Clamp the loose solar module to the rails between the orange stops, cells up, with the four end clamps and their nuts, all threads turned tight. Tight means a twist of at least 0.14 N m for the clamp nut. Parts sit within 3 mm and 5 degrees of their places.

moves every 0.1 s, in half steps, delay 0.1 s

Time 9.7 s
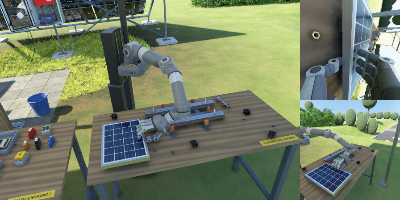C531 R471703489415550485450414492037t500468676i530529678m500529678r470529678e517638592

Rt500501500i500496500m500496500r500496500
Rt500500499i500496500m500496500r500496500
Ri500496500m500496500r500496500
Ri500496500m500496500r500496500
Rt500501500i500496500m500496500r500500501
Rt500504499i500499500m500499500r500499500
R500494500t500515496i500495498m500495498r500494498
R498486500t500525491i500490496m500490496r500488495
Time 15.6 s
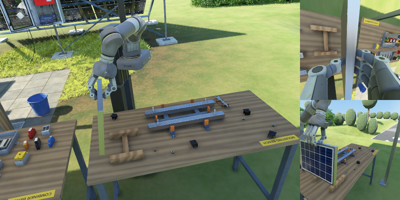C531 R427624482463593491410462479020t500475674i530518677m500518677r470518677e474567584

R576470536500468502500
R588476541500466502500
R592480544500466502500
R593482546500466502500
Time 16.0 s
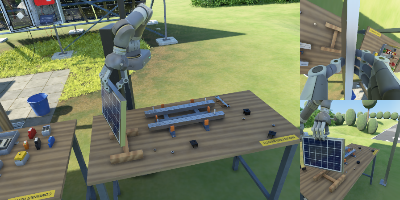C531 R446619490467593481419462454020t500475674i530518677m500518677r470518677e486551601

R595486546500466502500
R595488546500468500500
R594490544500468500500
R594492544500468502500
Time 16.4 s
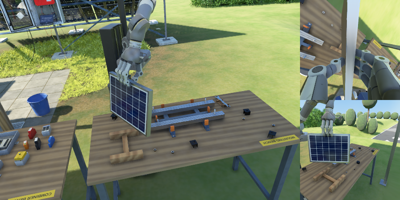C531 R464618498472593474432462438020t500475674i530518677m500518677r470518677e491543613

R594494544500468502500
R594494544500468500500
R594496544500468500500
R595498546500468500500
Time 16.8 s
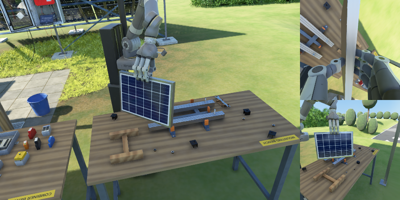C531 R488618509480593468452462421020t500475674i530518677m500518677r470518677e493535628

R592500544500468500500
R592502544500468500500
R592504544500468500500
R592506544500468500500
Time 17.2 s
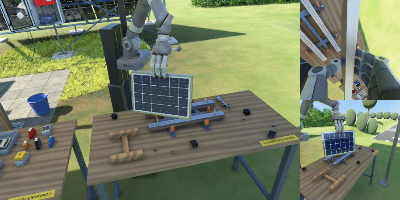C531 R506620517487593465470462412020t500475675i530518677m500518677r470518677e493533634

R592508542498466500500
R590514543498466500500
R588518541500466500500
R583524540500464498500
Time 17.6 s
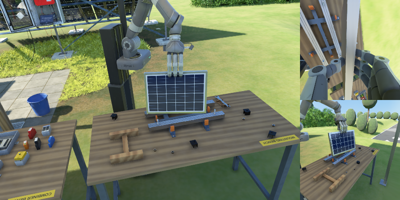C531 R529625526497593463497462407020t500475674i530518677m500518677r470518677e494531639

R567534534500466498500
R547540524498470499500
R521544511498482500500
R503544503
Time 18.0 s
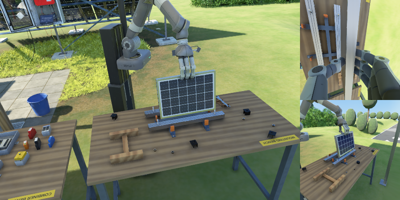C531 R541634532505593463516462409020t500475675i530518677m500518677r470518677e495532639

R496540501
R497534503t500521493i500487495m500487495r500487495
R497524507498500499500
R495516515495500497500
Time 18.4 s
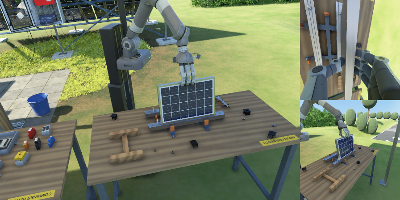C531 R541643532505593463517462409020t500475675i530517677m500518677r470518677e498534637

R491510533491500496500
R489508550485500497500
R489512558483500498500
R489516558483500498500
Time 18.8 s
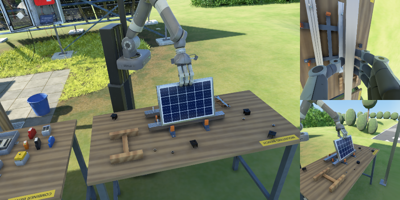C531 R539647541508589454516453413019t500474676i530517677m500517677r470517677e496531645

R490518556483500498500
R490522552483500498500t500523491m500489496r500489496
R492528547483500498500
R492530547483500498500
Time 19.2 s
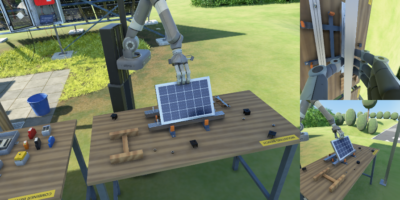C531 R537651551510582444515443419019t500473676i530516677m500516677r470516676e497530656

R492536547481500498500
R492540547479500497500t500524490i500490496m500490496r500491496
R492542547477502497500
R492548543474502496500e580588598
